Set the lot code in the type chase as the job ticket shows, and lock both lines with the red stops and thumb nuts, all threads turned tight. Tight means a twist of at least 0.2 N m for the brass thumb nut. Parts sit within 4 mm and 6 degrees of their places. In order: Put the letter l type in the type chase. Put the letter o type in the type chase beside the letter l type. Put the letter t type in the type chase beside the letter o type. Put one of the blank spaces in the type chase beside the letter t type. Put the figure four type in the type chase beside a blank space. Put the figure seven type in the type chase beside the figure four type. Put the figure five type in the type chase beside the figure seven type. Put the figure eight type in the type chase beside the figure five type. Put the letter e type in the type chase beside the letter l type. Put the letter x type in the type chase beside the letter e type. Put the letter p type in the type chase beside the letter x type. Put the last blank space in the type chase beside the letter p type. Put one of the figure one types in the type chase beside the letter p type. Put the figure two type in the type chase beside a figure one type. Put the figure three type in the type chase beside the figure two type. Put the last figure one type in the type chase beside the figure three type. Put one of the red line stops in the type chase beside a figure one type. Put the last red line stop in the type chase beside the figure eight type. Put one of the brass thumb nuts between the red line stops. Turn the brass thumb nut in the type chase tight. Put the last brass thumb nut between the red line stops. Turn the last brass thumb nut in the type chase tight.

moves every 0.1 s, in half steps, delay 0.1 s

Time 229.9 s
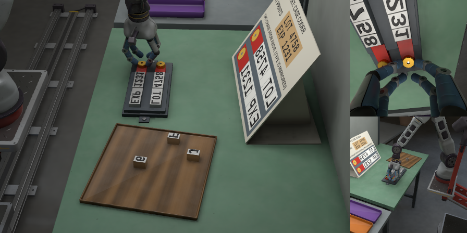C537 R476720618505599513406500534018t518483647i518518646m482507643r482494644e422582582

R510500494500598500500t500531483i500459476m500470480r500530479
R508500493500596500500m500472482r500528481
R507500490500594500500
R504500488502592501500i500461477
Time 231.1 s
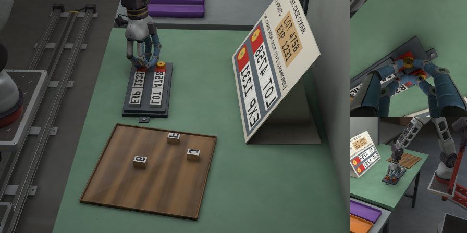C537 R477720611511599491566500575017t518483647i518516646m482505642r482495643e421583586

R492500498500564500500
R492500498500562500500
R491500500500562500500
R491500500502562501500
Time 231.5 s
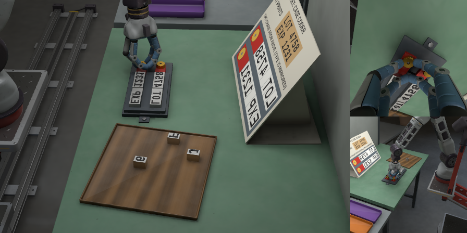C537 R476720609506599487592500539017t518483646i518517646m482505642r482495643e422584586

R491500500502564501500
R492500503502564501500
R491500504500562500500
R491500504500562500500
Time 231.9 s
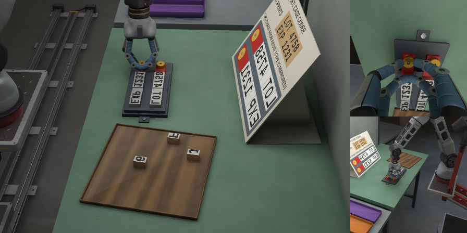C537 R474720609499599486600500495017t518484646i518517646m482505642r482495643e423584587

R493500505500562500500
R493500505502562501500
R493500505502562501500
R494500508501564498500
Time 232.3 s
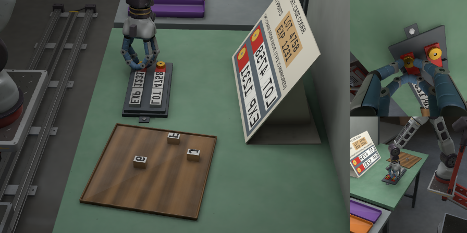C537 R472720610493599488588500452017t518484646i518517646m482505642r482495643e424585586

R494500508500564500500
R496500509502562501500
R496500509502562501500
R497500510500562500500
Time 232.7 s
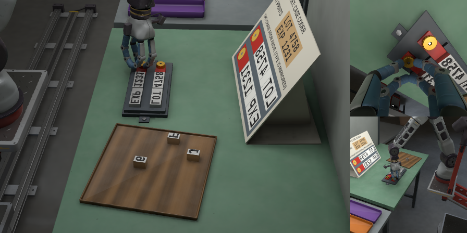C537 R470720611489599492559500419017t518484646i518517646m482505642r482495643e425585586

R497500510500564500500
R498500508501556498500
R499500506503540499500
R500500504502528501500
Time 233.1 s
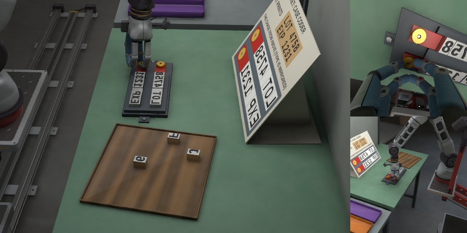C537 R470720613487599496525500403017t517484646i518517646m482505642r482495643e425585585

R501500498500488500500
Ri499459476
hold
R500500500500502500500
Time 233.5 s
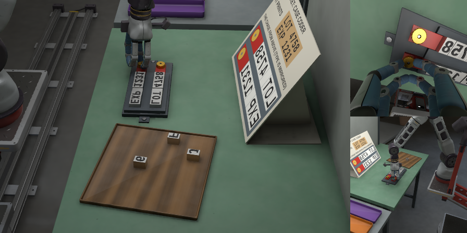C537 R470720612487599495530500405017t518484646i518517646m482505642r482495643e425585585

hold
R499500502500508500500i499460475
R501500503500522500500i499460475
R500500504499528502500i499459475
R500500504500528500500i499460476
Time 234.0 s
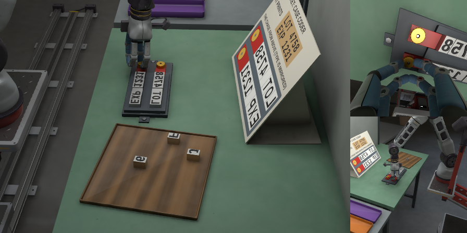C537 R470720612487599496524499403017t518484646i518517646m482505642r482495643e425585585

R499500502500520500500i499459475
R499500502502512501500i498459475
Ri498459475
Ri498459475
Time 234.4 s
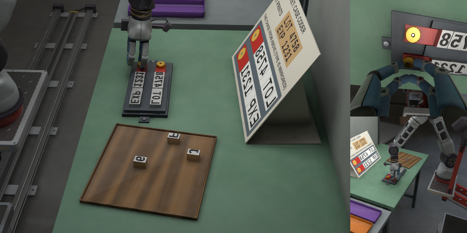C537 R470720613486599498511500401017t517484646i518517646m482505642r482495643e425585585

Ri498459475
Ri498459475
Ri498459475
R500500500500496500500t501516493i499477490m500485492r500515492
R499500497500488500500t500499500i500499500m500499500r500501500
R499500497500484500500i500500501m500501500r500499500
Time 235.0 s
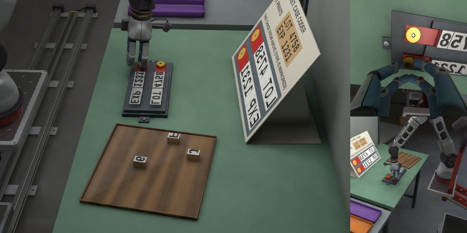C537 R470720613486599498514500401018t517484646i518518646m482505643r482495643e425585585

R499498497500486500500i500501500
R500498500500490500500t500500499m500500499r500500499
R500496500500492500500i500500499m500500499r500500499
R500488500t500496499i500504499m500504500r500496500
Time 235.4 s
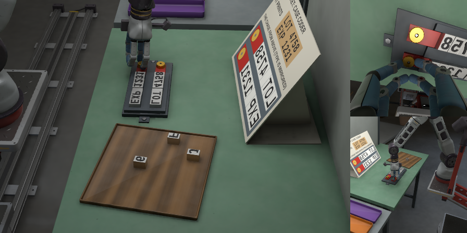C537 R470719613486599496523500403022t517482646i518520647m482507643r482493643e425585585

R501478498t501492500i500508499m500514502r500486502
R502462501t501489500i500511499m500518503r500481503
R501446503t501488501i500511500m500520503r500480503
R500428509m500515502r500485502
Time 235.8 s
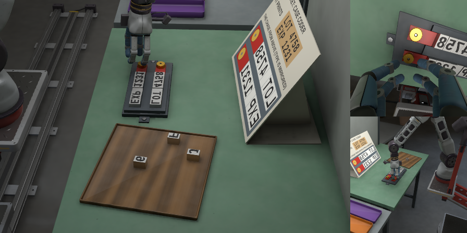C537 R470714613486599496524500403039t517472646i518528646m482520645r482479645e423583584

R501416521t501496501i500503501
R503410535t501499500
R502414546
R501422547r500499500
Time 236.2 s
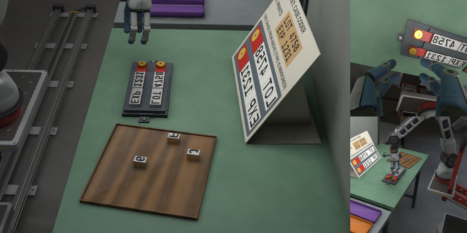C537 R470694619487599496524500403050t519467647i518533647m482532646r482468647e413578580

R502432546
R502446537m500501500
R503462526
R502478514
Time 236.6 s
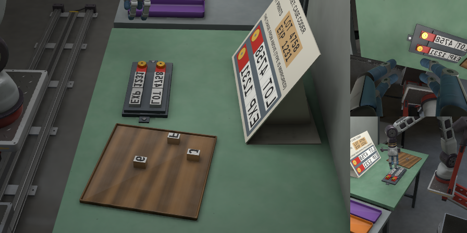C537 R471682627487599496524500403050t519467647i518533647m482533646r482467647e410577581

hold
R499498502
hold
hold
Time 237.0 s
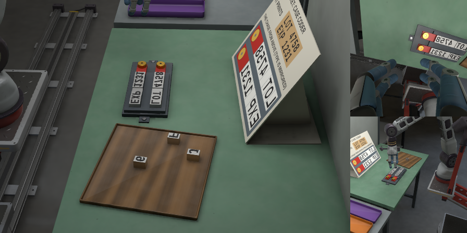C537 R471681628486599496524500403050t519467647i518533647m482533646r482467647e410577581

hold
hold
hold
hold
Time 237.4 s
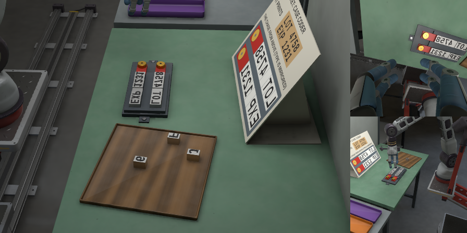C537 R471681628486599496524500403050t519467647i518533647m482533646r482467647e410577581

hold
hold
hold
hold
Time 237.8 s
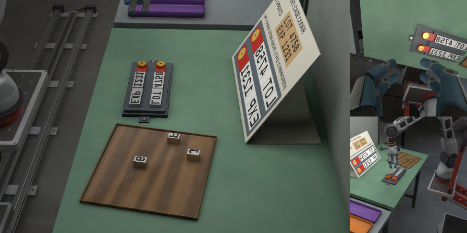C537 R471681628486599496524500403050t519467647i518533647m482533646r482467647e410577581

done
